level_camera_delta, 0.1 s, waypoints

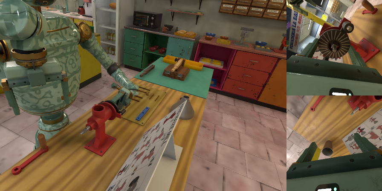R -251 282 380, 0 100 0, 82 0 57, 110. L -105 471 646, -42 0 -91, -24 96 11, 87. Base. Camera 622, 5 51 86, 99 -10 0

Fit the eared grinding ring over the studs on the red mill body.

R500500500 L498500496500500500490 B500500500
